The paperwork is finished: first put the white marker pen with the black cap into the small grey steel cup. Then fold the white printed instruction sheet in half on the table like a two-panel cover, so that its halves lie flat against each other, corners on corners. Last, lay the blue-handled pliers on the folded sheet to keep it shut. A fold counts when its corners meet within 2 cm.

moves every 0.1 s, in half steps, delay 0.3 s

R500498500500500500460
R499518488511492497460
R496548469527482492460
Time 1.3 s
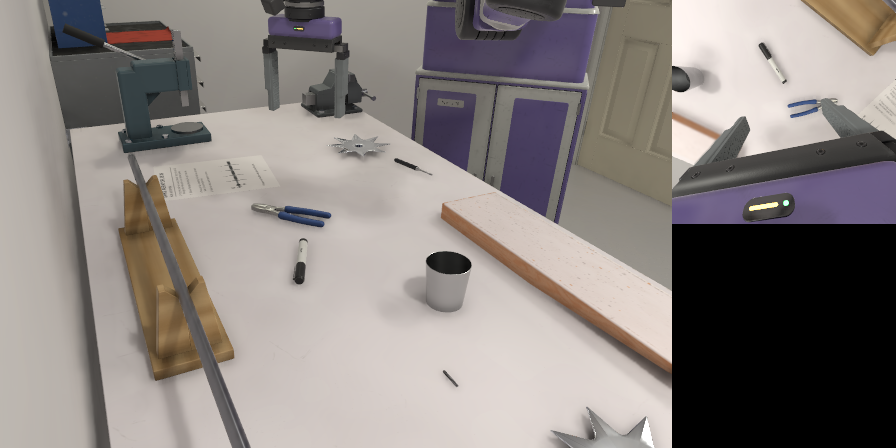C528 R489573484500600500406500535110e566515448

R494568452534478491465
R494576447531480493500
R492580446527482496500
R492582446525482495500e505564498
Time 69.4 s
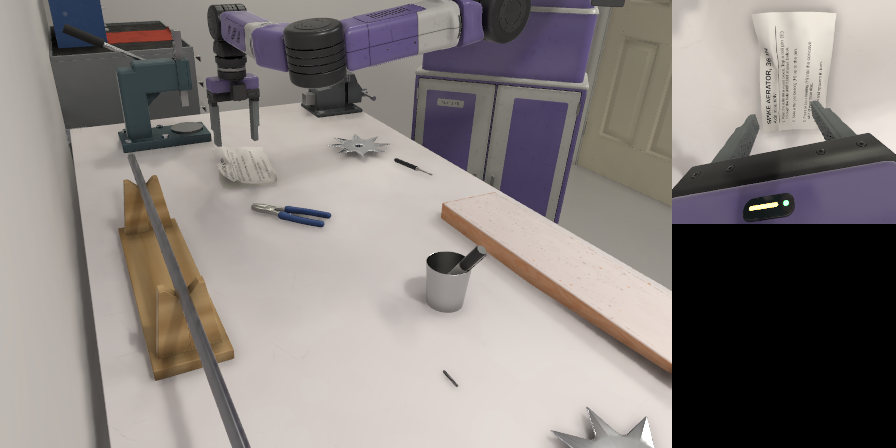C528 R445616564499600500586501552080e495550494

R569500398499462497500e587508419
R566504399498462499500e594510425
R566510399498462499500e599512432
R565522406501460498500e602520443
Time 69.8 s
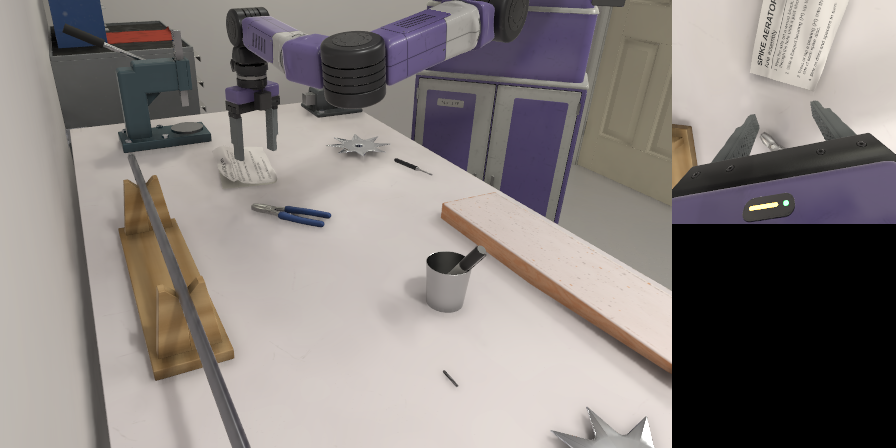C528 R462615538500600500566500576080e517553469

R557532417501464498500e595526457
R535522451498480499500e558516476
R510506485498494499500e514502494
R500498500
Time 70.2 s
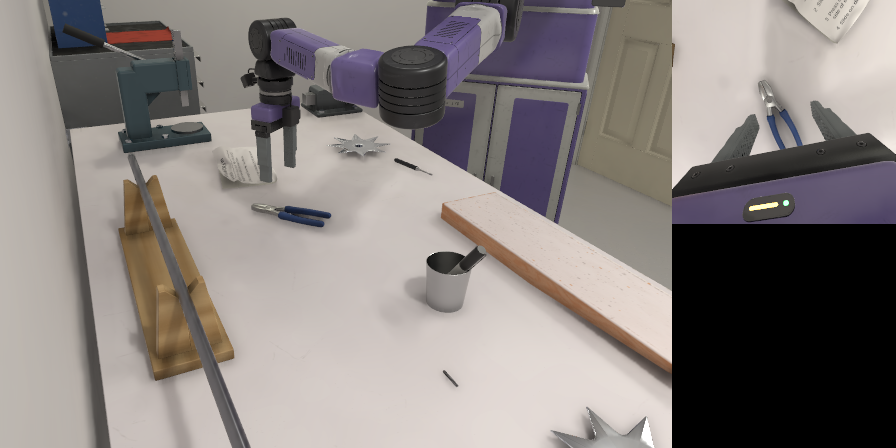C528 R475619517500600501540499592080e539557456

hold
R501502503
R499524502500498500500
R500546500
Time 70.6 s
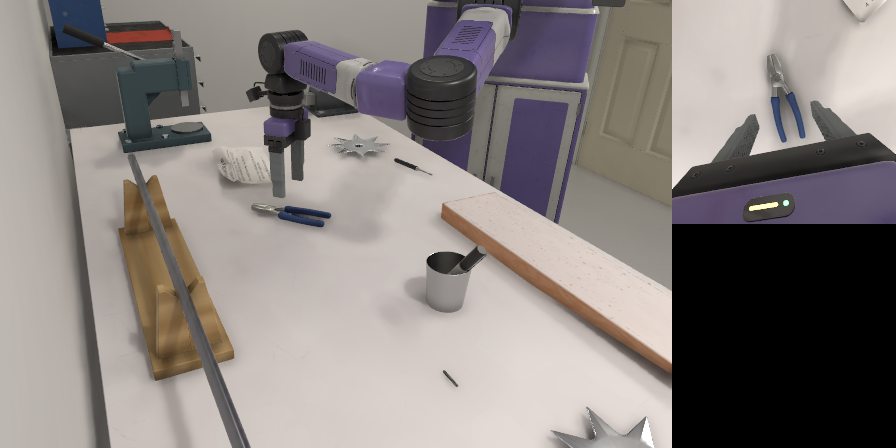C528 R478621513500600500535500594080e541557455

R500554500
R500554500500498500500
R500542500
R499528502
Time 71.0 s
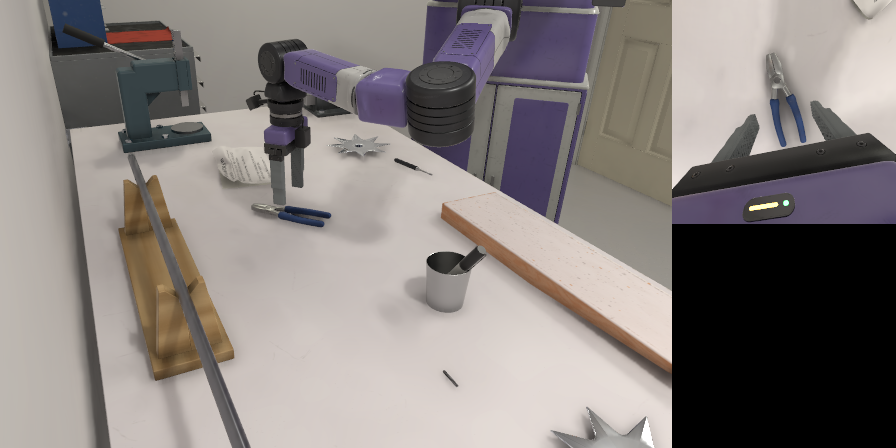C528 R478628513500600500534500594080e542563456

R502514501
hold
hold
hold
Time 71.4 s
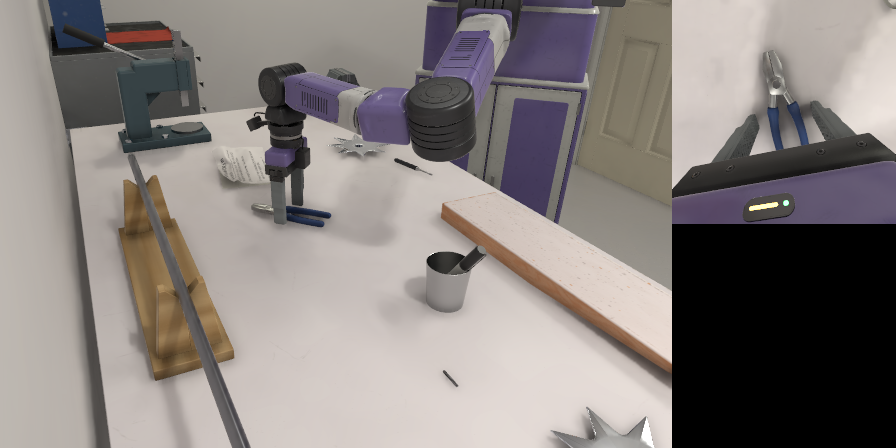C528 R478637513500600500533500594080e542567457

R499498502499500502460
R499498502500500500460
R502498501500500500460
R500496500500500500460
R500498500500500500490
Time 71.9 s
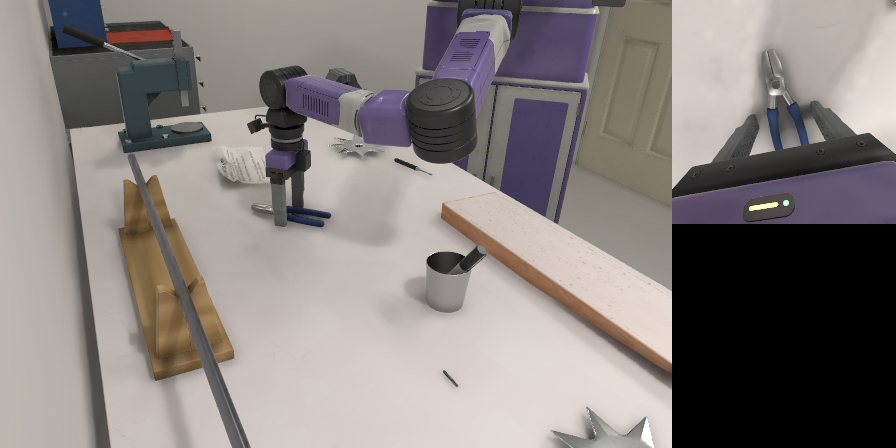C528 R478637513500600500533500594075e543567457

R500498500500500500490
R501476503500500500490e496482495
R498438504e489462492
R485420524500508500500e466456500
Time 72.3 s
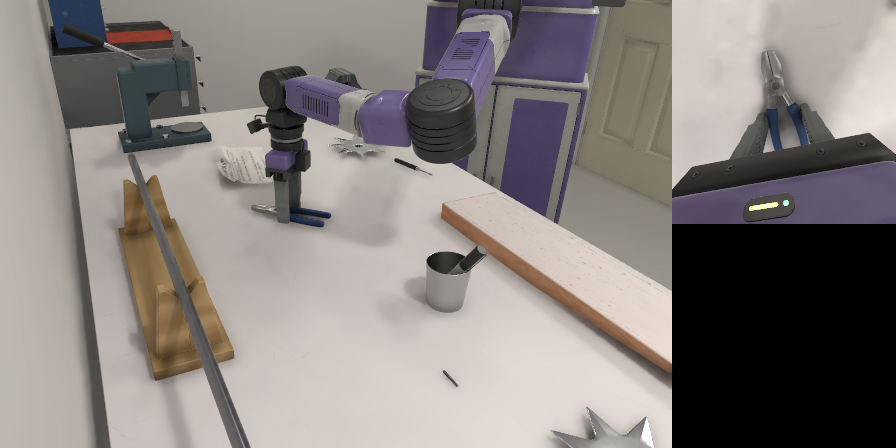C528 R478637513500600500533500594050e543567457

R462428555500522500500
R444446581498534499500
R436464593500538500500
R436478595500540500500
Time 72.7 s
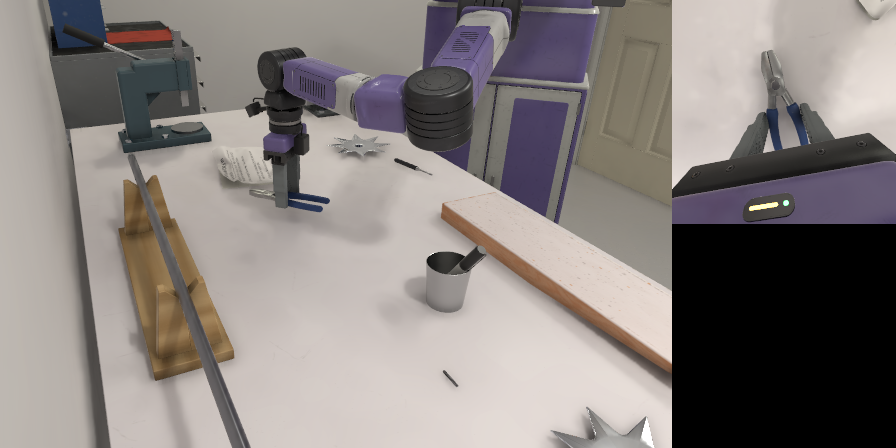C528 R476627515500600501535500594050e539561457

R435484594500540500500e408482572
R434488596501540503500e414480577
R433494598501540503500e421482583
R434500596501540503500e426488590
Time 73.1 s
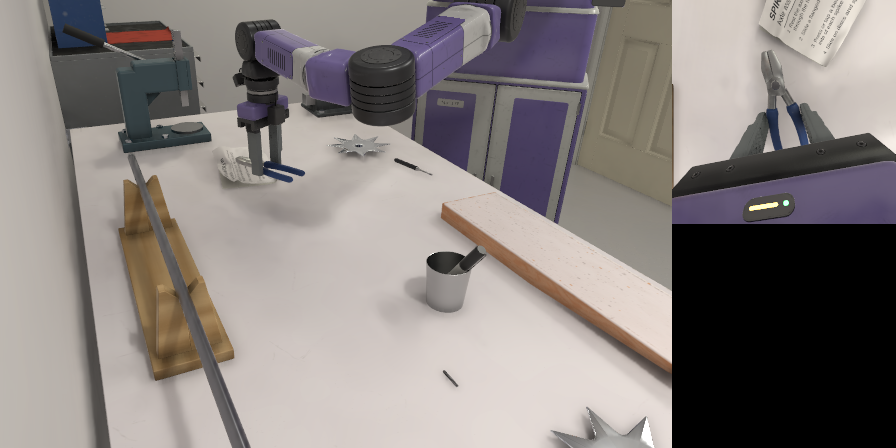C528 R463619534501600500560500580050e517556469

R434504596501540503500e436494593
R438516592501542503500e444500595
R441532587499542502500e452506597
R456532563499530502500e468508574
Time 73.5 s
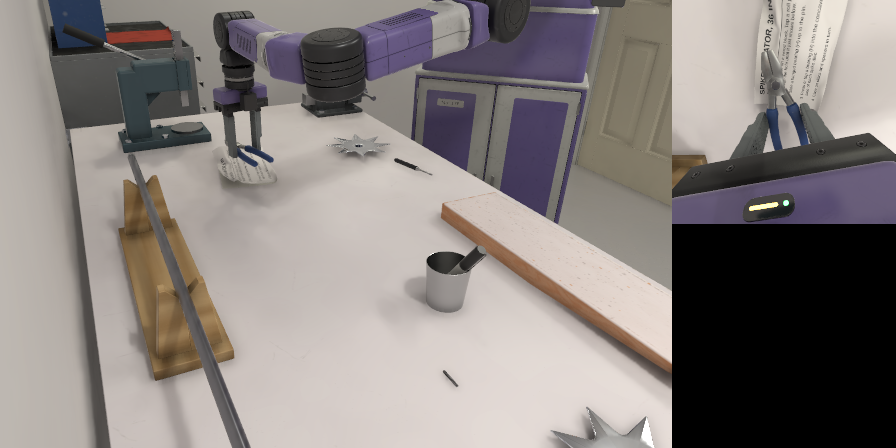C528 R448618556501600500582500558050e499552488

R481514528501514503500
hold
hold
hold
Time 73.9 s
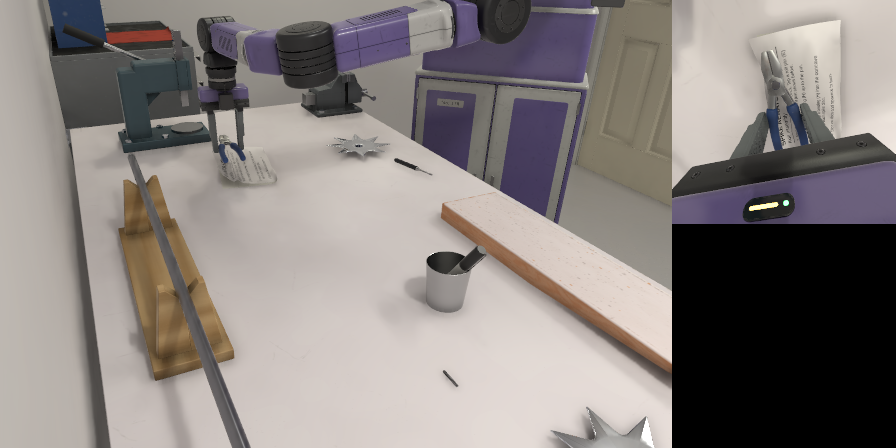C528 R435624575500600499595500531050e489553509

hold
hold
R501496498
hold
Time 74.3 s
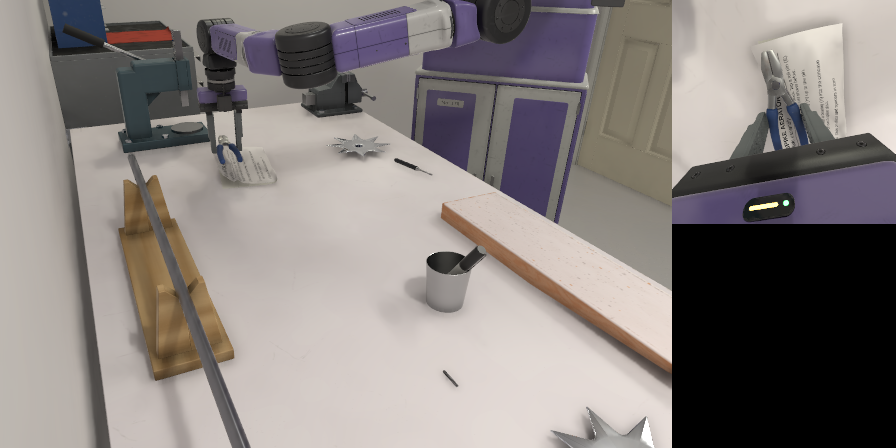C528 R435624575500600500595500530050e489553508

R501496498
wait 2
R504516500
R508536502
R505538503
R504532502
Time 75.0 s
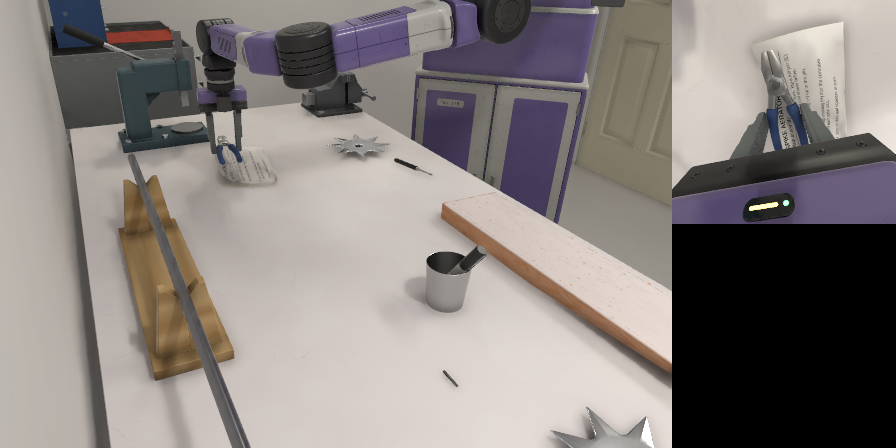C528 R435626574500600500595500531050e489554508

R504526500
R504522500500500500500
R502510501
hold
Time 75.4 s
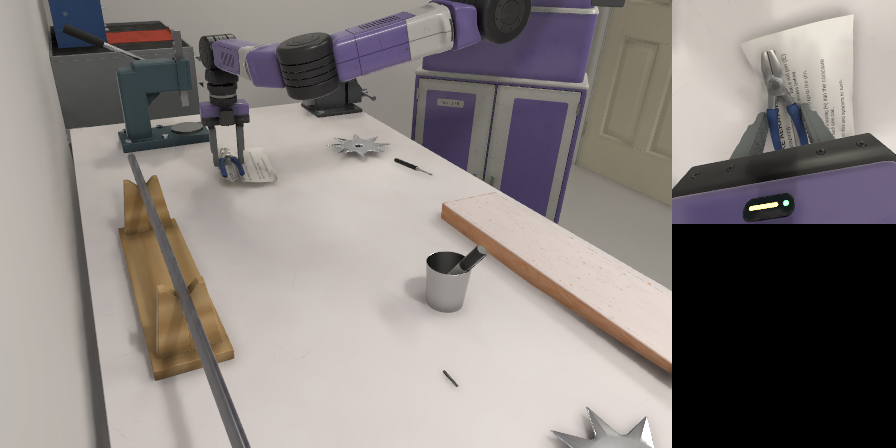C528 R436634574500600500595500531050e490558509

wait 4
R502496501
hold
hold
R502498501500500500514
hold
hold
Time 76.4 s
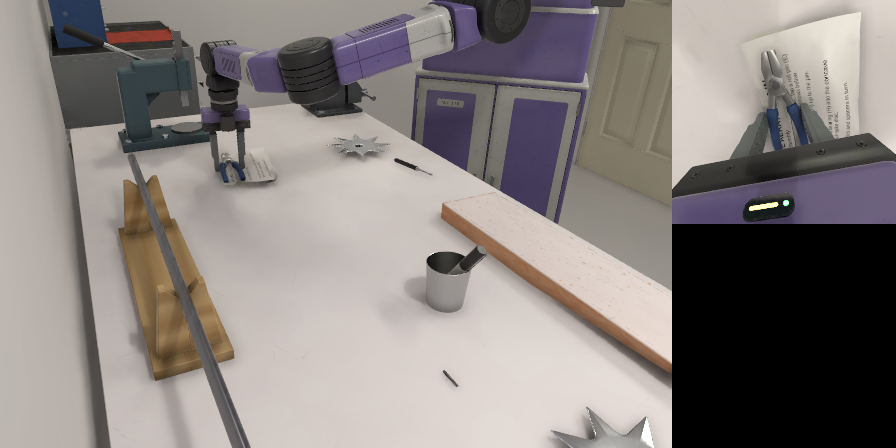C528 R436636575500600500595500531050e490560509

hold
hold
hold
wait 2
R502478501
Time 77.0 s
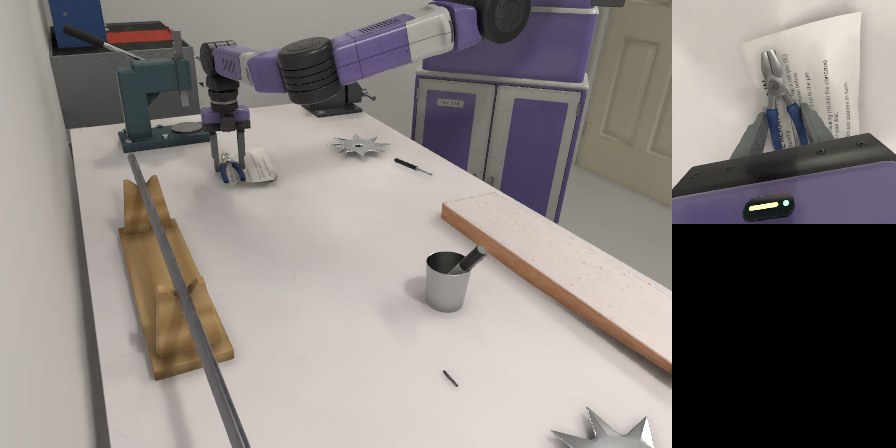C528 R436636575500600500595500531050e490560509

R502444501e494466495
R500420500e493452492
R501414498
R503416499
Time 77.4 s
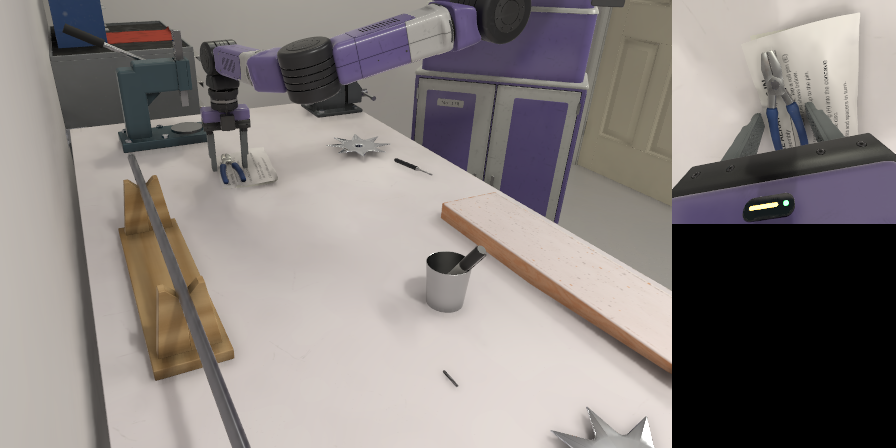C528 R436633575500600500595500531064e490557509

R502414501
R502434501
R502470501
R502492501
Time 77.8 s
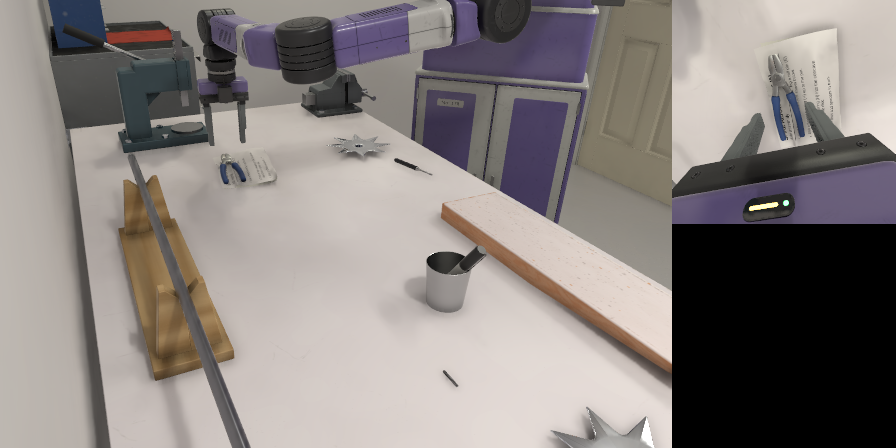C528 R436615575500600500595500531064e488547507

hold
hold
hold
hold
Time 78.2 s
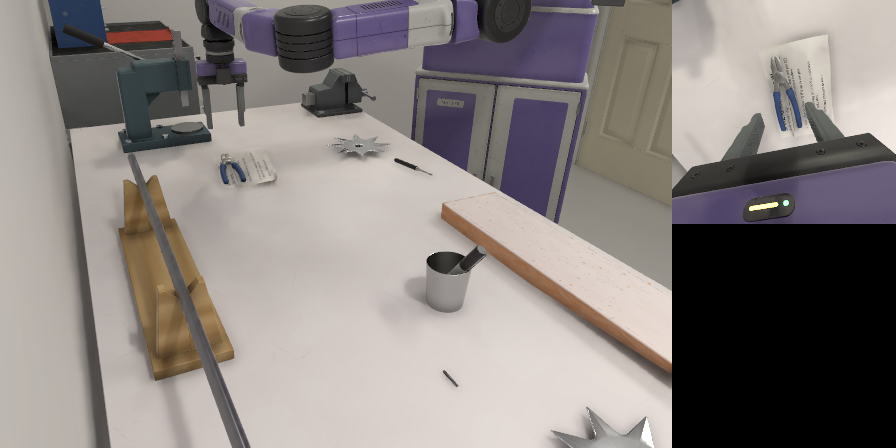C528 R436609575500600500595500531064e488546507

hold
hold
hold
hold
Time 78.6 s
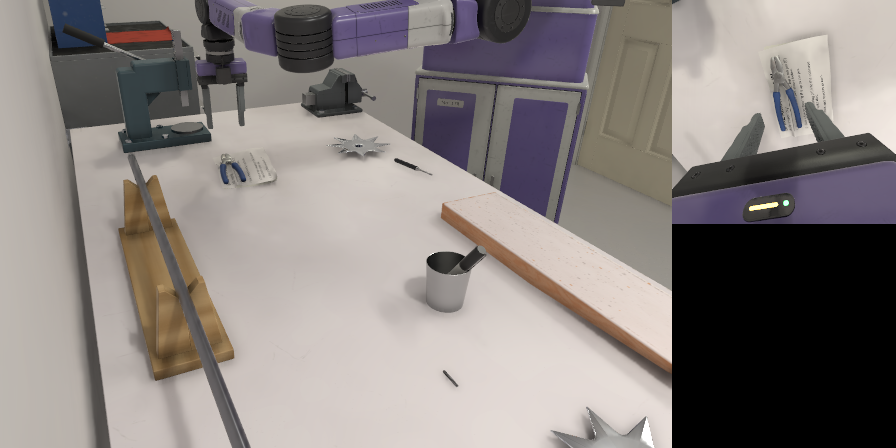C528 R436609575500600500595500531064e488546507

hold
hold
hold
hold
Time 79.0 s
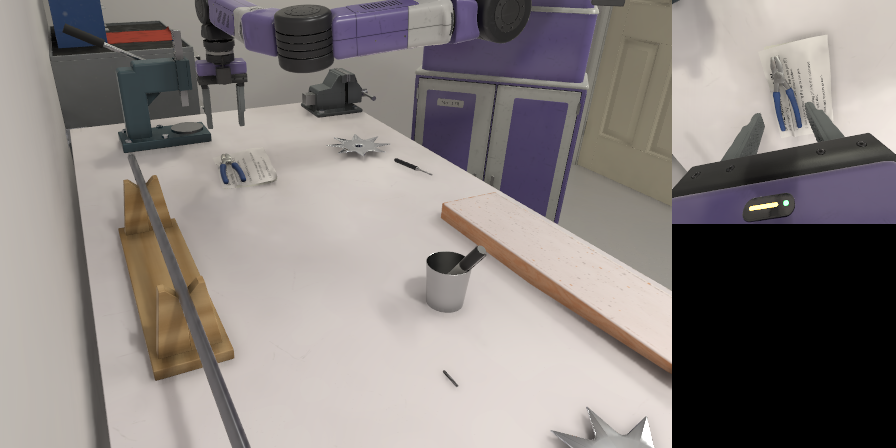C528 R436609575500600500595500531064e488546507

done
